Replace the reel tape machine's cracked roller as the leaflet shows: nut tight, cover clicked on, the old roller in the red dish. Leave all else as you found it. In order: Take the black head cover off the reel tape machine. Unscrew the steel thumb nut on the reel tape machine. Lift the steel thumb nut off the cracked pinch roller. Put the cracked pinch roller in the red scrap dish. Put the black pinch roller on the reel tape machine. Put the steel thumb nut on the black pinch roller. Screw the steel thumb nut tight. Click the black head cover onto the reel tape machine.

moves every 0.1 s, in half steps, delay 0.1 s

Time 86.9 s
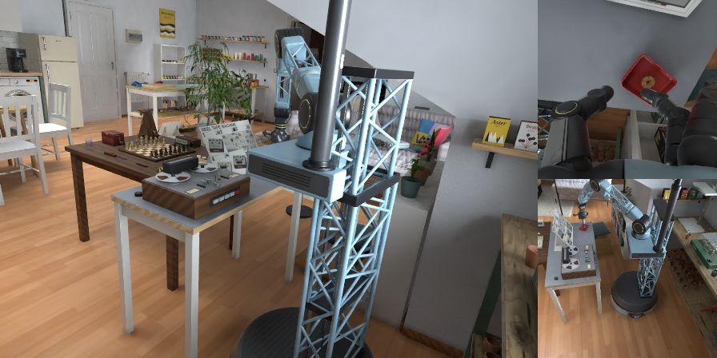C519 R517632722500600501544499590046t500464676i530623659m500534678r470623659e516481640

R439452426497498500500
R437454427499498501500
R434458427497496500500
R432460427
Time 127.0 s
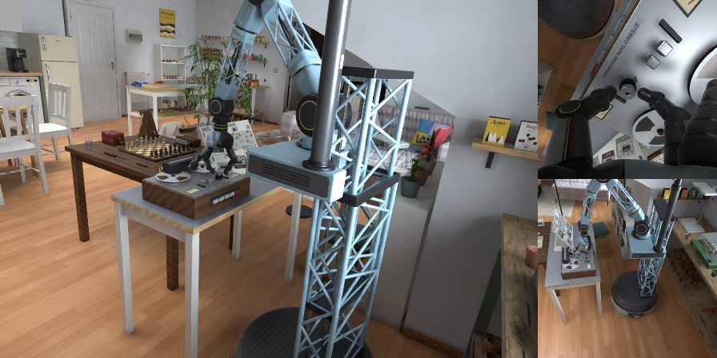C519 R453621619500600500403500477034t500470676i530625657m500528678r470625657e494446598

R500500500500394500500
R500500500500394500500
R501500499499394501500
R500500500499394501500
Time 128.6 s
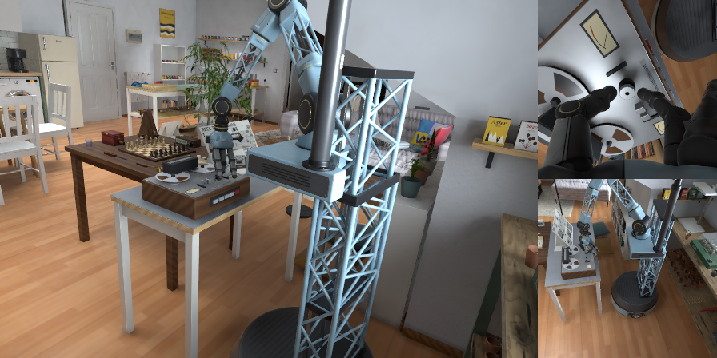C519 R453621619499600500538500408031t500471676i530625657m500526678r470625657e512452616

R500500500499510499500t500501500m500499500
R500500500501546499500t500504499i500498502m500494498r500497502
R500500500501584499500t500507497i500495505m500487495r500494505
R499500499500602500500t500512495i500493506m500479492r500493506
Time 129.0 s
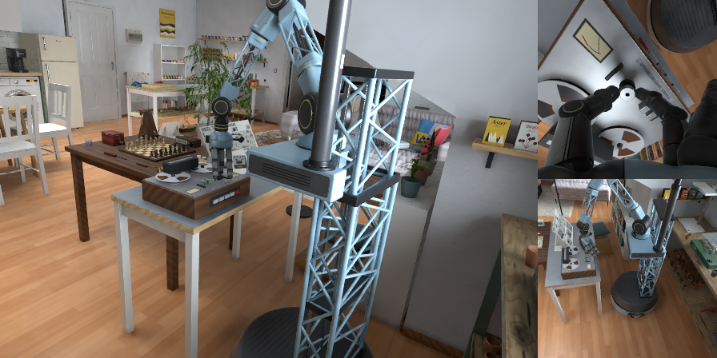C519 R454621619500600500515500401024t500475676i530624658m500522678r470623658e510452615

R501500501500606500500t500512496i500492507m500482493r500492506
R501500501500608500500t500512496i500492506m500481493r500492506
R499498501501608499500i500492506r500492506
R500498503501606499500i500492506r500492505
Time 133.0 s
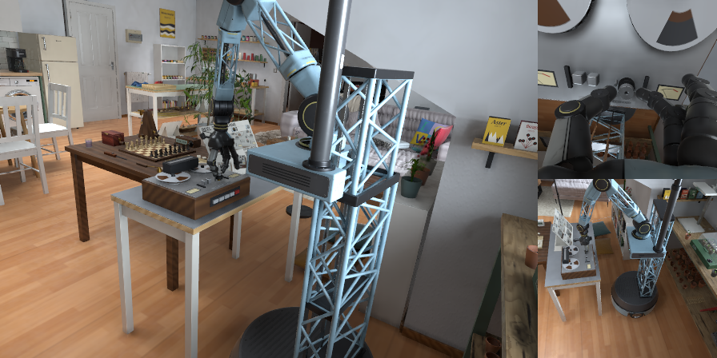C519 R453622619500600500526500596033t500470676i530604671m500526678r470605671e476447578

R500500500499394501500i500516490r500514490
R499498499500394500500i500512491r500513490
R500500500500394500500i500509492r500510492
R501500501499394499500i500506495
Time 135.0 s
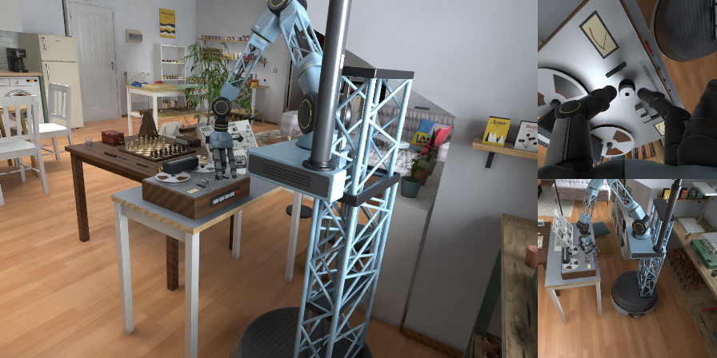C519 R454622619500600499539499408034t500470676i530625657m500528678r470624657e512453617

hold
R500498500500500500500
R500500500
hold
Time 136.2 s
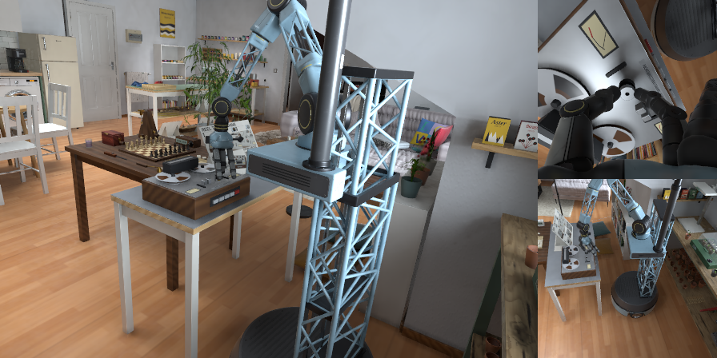C519 R453622619500600500535500406020t500477675i530621660m500520677r470621660e511453616

R500498500500574500500t500534482i500492506m500451469r500492506
R500498500500598500500i500492506r500492506
R500498500501606499500t500533483i500492506r500492506
R500498500500608497500i500492505r500492505
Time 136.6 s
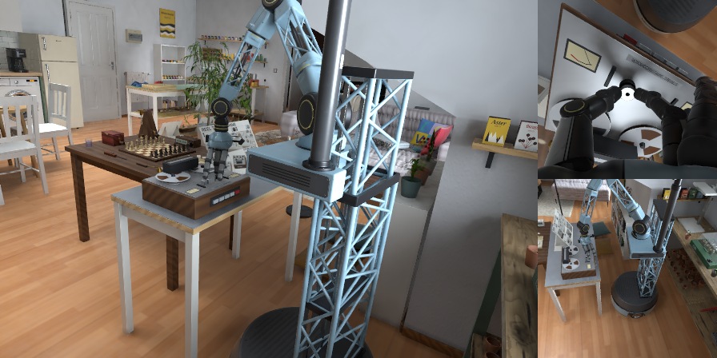C519 R453622619500600500469500405019t500478674i530612667m500520677r470612667e503449608

R500498500500608500500i500493505r500492505
R501498501500606500500i500497502r500492505
R501498501501606499500i500497502r500492505
R501498501501608499500i500501499
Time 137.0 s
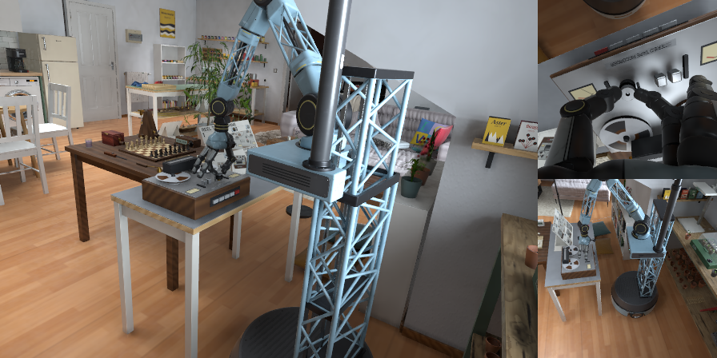C519 R453622619500600500409500458018t500479674i530605672m500521677r470603673e496447600

R501498501501608499500
R500498503499608499500
R500498503499608499500
R501498501501608499500
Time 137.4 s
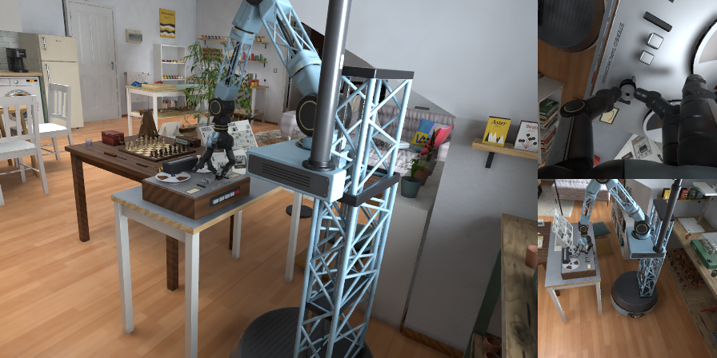C519 R453622619500600499405500530018t500479674i530603673m500520677r470599675e490446594

R501498501501608499500
R503498503501608499500
R503498503500606500500
R503498503500594500500
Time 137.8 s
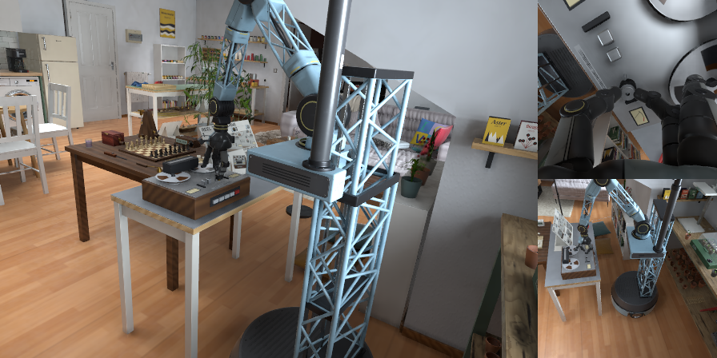C519 R453622618499600500467500594018t500478674i530603673m500520677r470599675e482446585

R503498503499574499500
R503498503500562497500
R503498503501558499500
R503498503500558500500
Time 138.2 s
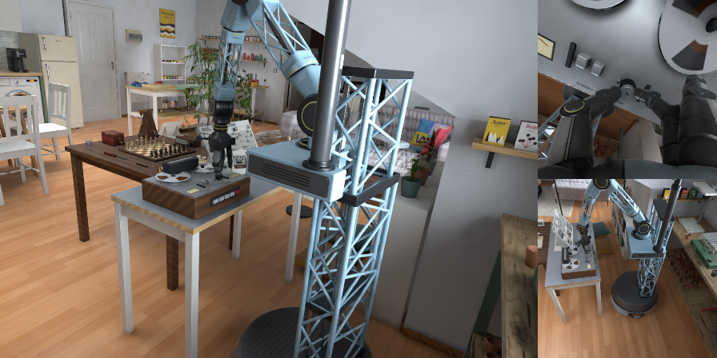C519 R453622619500600500519500598018t500478675i530603673m500520676r470599675e477447579

R503498503500558500500
R504498501500558500500
R504498501500558500500
R504498501500556500500
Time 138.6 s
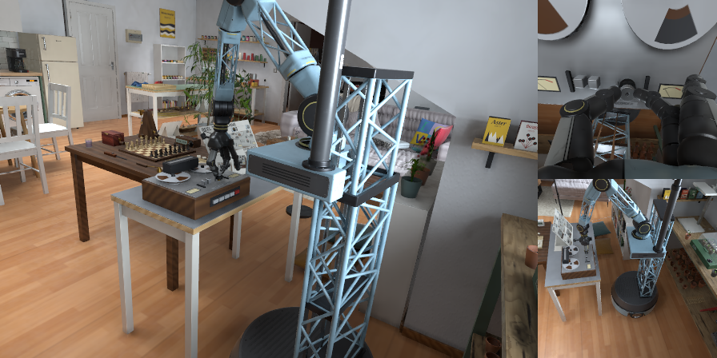C519 R453622619499600500560500580018t500478675i530603673m500520676r470599675e473448575

R504498501500556500500
R504498501499558499500
R504498501499560499500
R504498501501560499500
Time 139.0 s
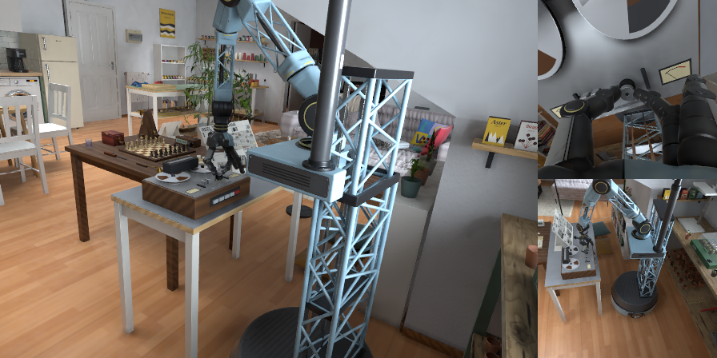C519 R453622619500600500589500546018t500478675i530603673m500520676r470599675e469449570

R500500500500490500500
hold
hold
hold
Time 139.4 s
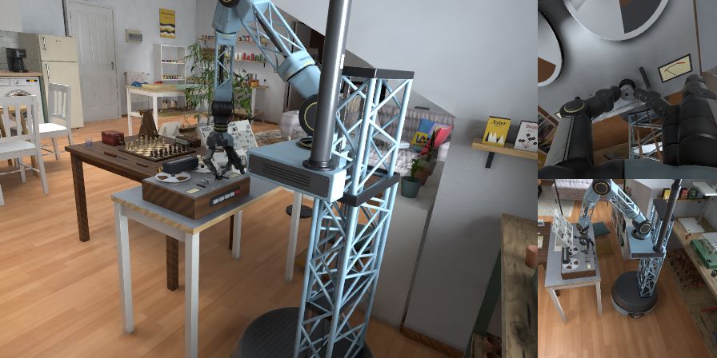C519 R453622619500600500587500549019t500478675i530603673m500520676r470599675e469449570

hold
R503498500500510500500
R503498500500520500500
R501500501500524500500
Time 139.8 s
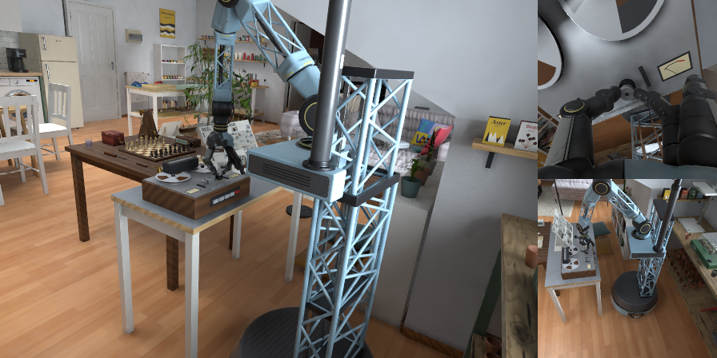C519 R453622619500600500591500542018t500478675i530603673m500520676r470599675e468449569

R501500501500524500500
R500498500500516500500
hold
hold
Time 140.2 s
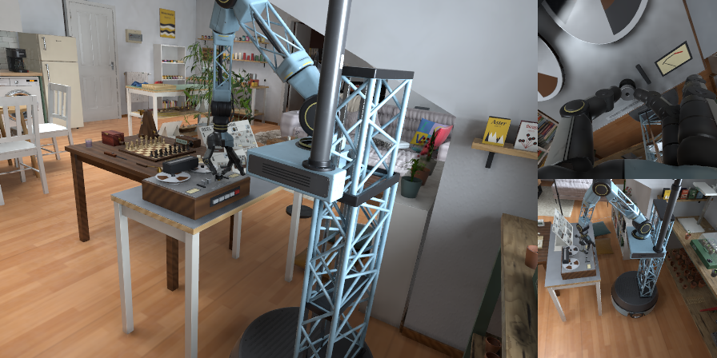C519 R453622619500600500595500533019t500478675i530603673m500520676r470599675e467450568

hold
hold
R503498500
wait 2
R503498500500498500500t500518493i500503498m500473488
R503498500500494500500t500499500i500501500m500499500
R503498500500496500500m500500501
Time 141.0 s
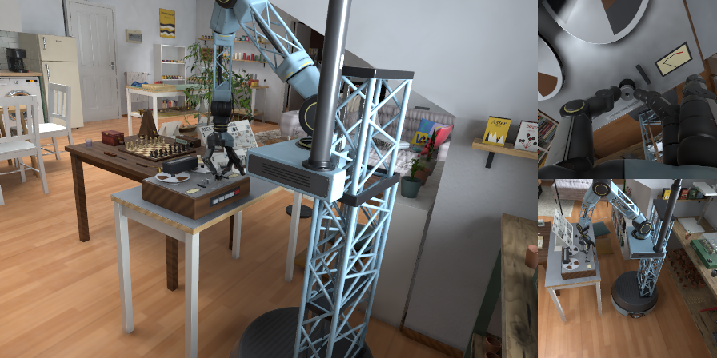C519 R453622619500600500594500535019t500477675i530603674m500520677r470599675e467450568

R500498500500498500500m500501500
R500498500500498500500t500501499
R500498500500498500500t500500499m500501499r500502499
R500490500t500496500i500503499m500504500r500505497
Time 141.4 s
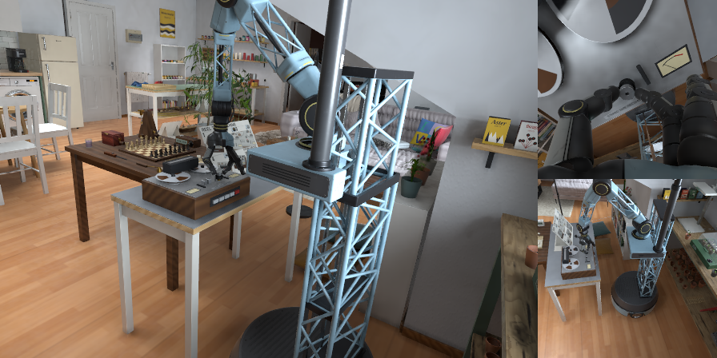C519 R453621619500600500593500538024t500475675i530603673m500522677r470599675e468449568

R500482500t500492500i500512492m500508500r500514492
R501478499t500492501i500512492r500514491
R500478500t500495501i500508494m500505501r500514491
R500486500i500510492r500510492
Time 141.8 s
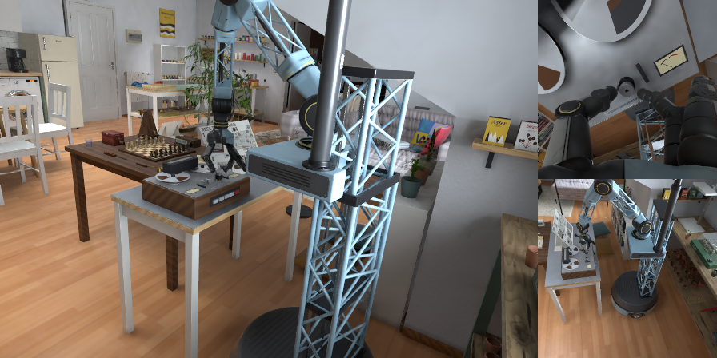C519 R453618619500600500593500538037t500468675i530613667m500529677r470612667e470447565

Ri500509492r500509493
R500500500i500509492r500505496
Ri500505496
Ri500505496r500506495
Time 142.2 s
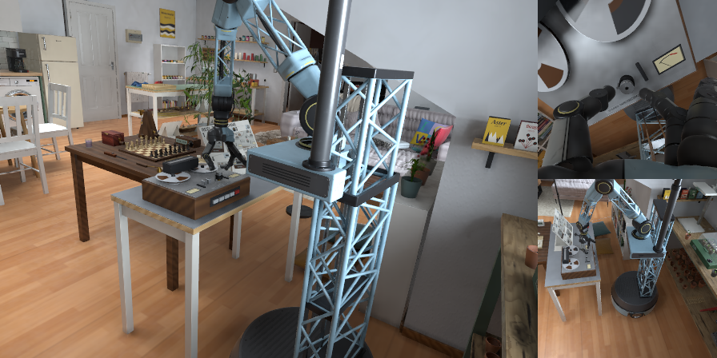C519 R453616619500600500593500538040t500467676i530618663m500531678r470620661e470446565

Rt500491503i500501499m500509502r500499500
Rt500472506i500489508m500524504r500488509
Rt500453504i500479514m500545503r500477515
Rt500449498i500475515m500546499r500475514
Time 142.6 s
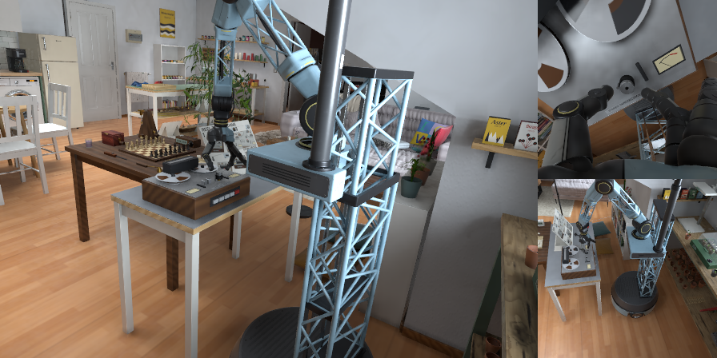C519 R453616619500600500593500538068t500453680i530615665m500545682r470613667e470446565

Ri500479511m500533497r500483508
Rt500478493i500487505m500521495
Rt500490496i500494502
hold
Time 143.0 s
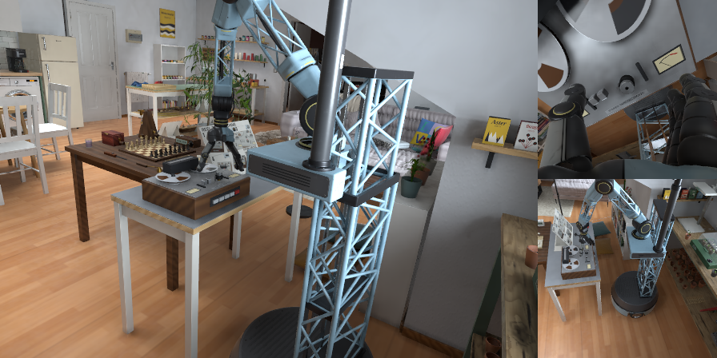C519 R453616619500600500593500538152t500411677i530591678m500587679r470591678e470446565

R497498503t500499499i500499500m500499500r500498500
R480492508500512500500t500504500i500495500m500494500r500495500
R460484514500524500500t500508500i500492500m500491500r500492500
R447480518500530500500t500510500i500490500m500490500r500490500
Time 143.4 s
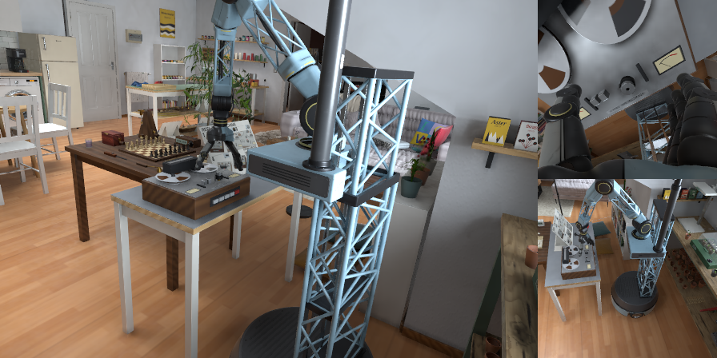C519 R450615620500600500595500532152t500411676i530587678m500586679r470587679e467448562

R446480519500532500500t500510499i500490499m500490499r500490499
R447482521500532500500t500509500i500489500m500489500r500490500
R445484520500532500500t500507500i500489500m500489500r500490500
R445486520500532500500t500506500i500489500m500489500r500490500
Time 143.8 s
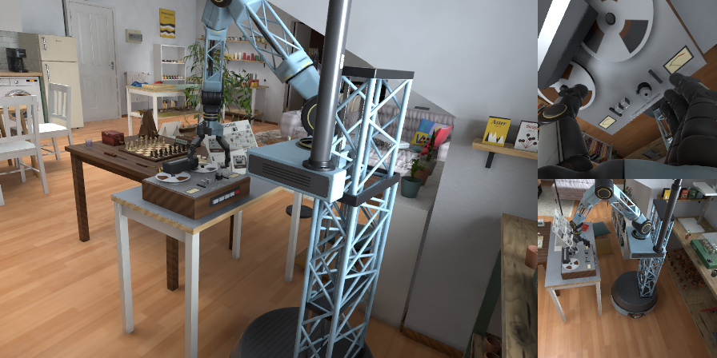C519 R438611624500600500600500508127t500422676i530574678m500573678r470574678e461452556

R446490522500532500500t500506500i500489500m500489500r500489500
R443492522501530501500t500507500i500489500m500489500r500490500
R443494522501530501500t500508500i500488500m500489500r500489500
R445496520500532500500t500509499i500488500m500489500r500489500
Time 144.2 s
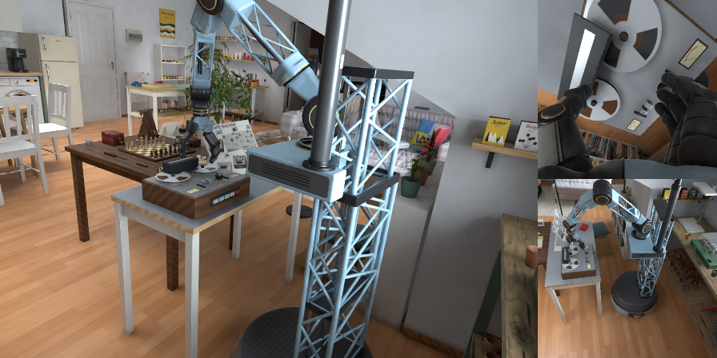C519 R426609628500600500599500484107t500429677i530561678m500560678r470562678e454458552

R445498520500532500500t500509499i500495500m500495500r500490499
R443502522501532501500t500510500i500496500m500496500r500496500
R446502522501530501500t500510500i500498500r500497500
R454504519500526500500t500499500i500499500m500499500r500499500
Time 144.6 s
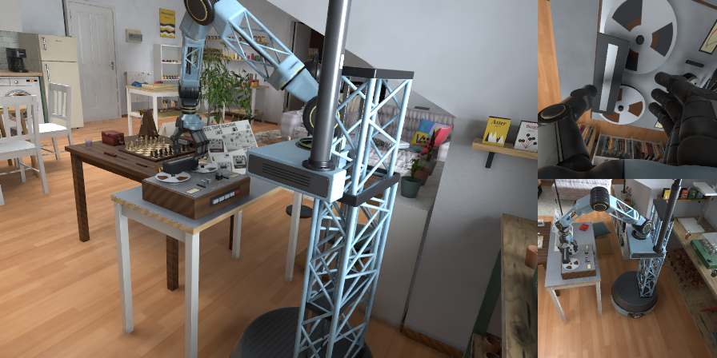C519 R413608633500600500591500460090t500439676i530552678m500552678r470552678e447467551

R464504515500520500500t500508500i500494500m500494500r500493500
R479502507500512503500t500500499i500499500m500499500r500499500
Rt500504500
Rt500501500i500501500m500501500r500501500
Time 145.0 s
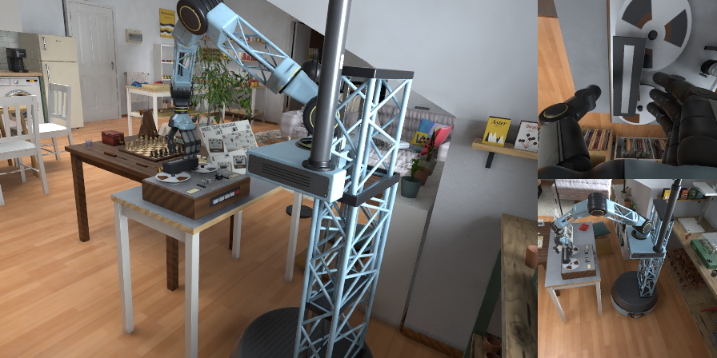C519 R407609635500600499585500448082t500443676i530549678m500549678r470549678e444470551

Rt500514499i500494499m500494499r500494499
Rt500501500i500501500m500501500r500501500
Rt500503500i500500501m500501500r500501500
Rt500497500i500504500m500504500r500504500
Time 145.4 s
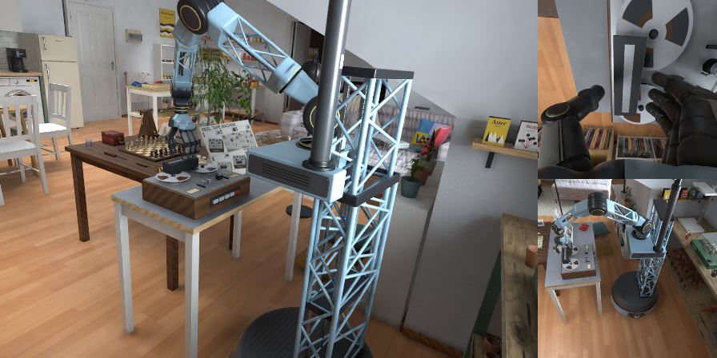C519 R407609635500600499586500448075t500449676i530548678m500547678r470548678e444470551

Ri500502500m500502500r500502500
R500502500t500502500i500498500m500498500r500498500
R500512503t500501500i500499500m500499500r500499500
R500526503t500511499i500495500m500495500r500495500
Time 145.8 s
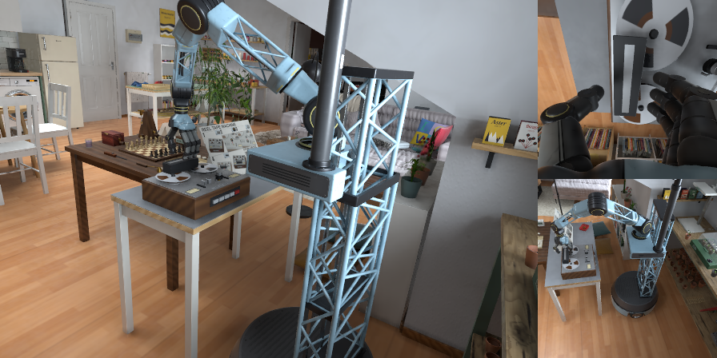C519 R407610635500600500586500448077t500449676i530549678m500549678r470549678e444471551

R501536501t500501500i500499500m500499500r500499500
R501538501t500503500i500498500m500498500r500498500
R500532500i500498500m500499500r500499500
R500522500
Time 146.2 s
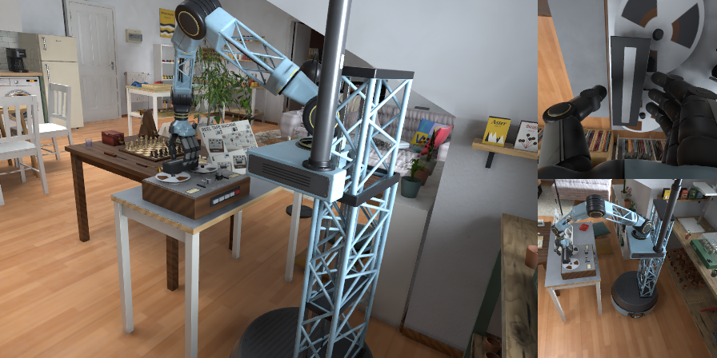C519 R407618636500600499586500448071t500452676i530547678m500547678r470547678e441475554

R501512499i500499500
Rm500499500r500499500
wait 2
Rt500503500i500496500m500497500r500497500
Rt500507500i500493500m500493500r500493500
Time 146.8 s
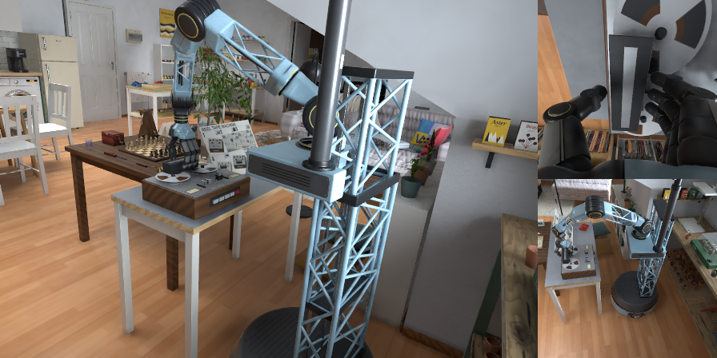C519 R407619636500600499586500448070t500453676i530546678m500546678r470546678e441476554

Rt500510500i500490500m500490500r500490500
Rt500512500i500489500m500489500r500489500
Rt500512500i500488500m500488500r500488500
Rt500502500i500498500m500499500r500499500
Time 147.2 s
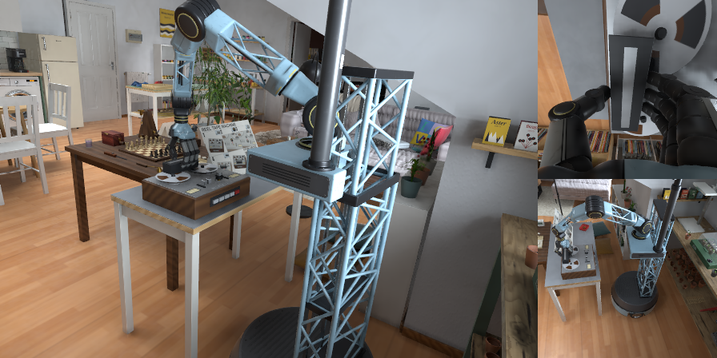C519 R407619636500600500586500448050t500462676i530536679m500535678r470535678e441476554

Rt500512497i500494498m500495499r500496499
Rt500523492i500489496m500490497r500491497
Rt500529490i500485496m500486496r500486496
hold
Rt500529491i500483496m500484496r500484496
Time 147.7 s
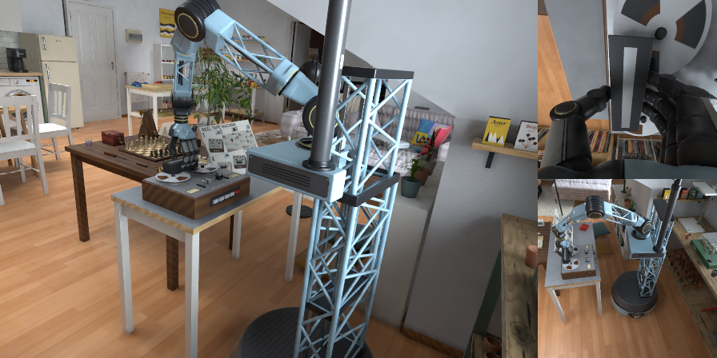C519 R407619636500600499586500448048t500464675i530535678m500535678r470535678e441476554

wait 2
R504472499
R514446492
R540444475e527452468
R566462458e533446462
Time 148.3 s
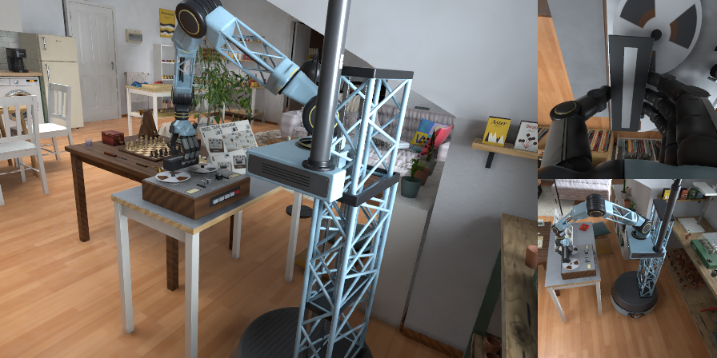C519 R408614635499600500586500448048t500464675i530535678m500535678r470535678e443472552

R581478449e539442468
R588488445e541444474
R591494445e543450478
R591496445500500497500e543452481
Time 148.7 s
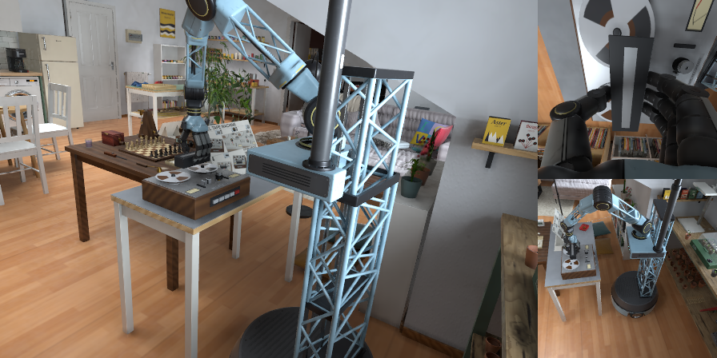C519 R427608623499600500586501448048t500464675i530535678m500535678r470535678e455456545

R590498446
R581504449
R556526465
R529544483
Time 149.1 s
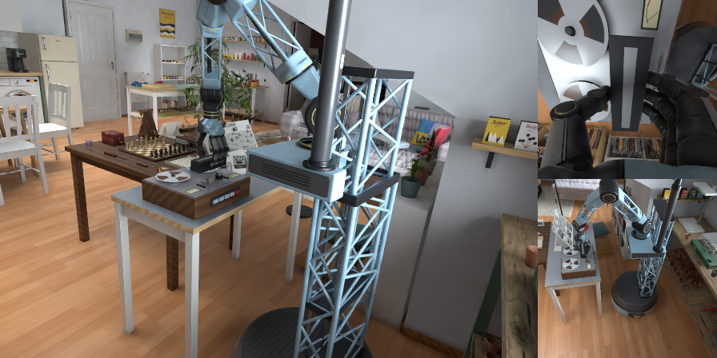C519 R446609612499600500586501448048t500464675i530535678m500535678r470535678e462448544

R510544496
R503532497
R501524499
R500520500
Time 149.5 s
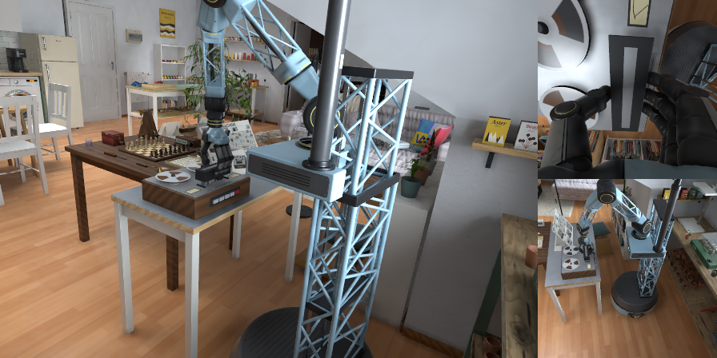C519 R448618611500600500586500448048t500464675i530535678m500535678r470535678e458453548

R500512500
hold
hold
hold
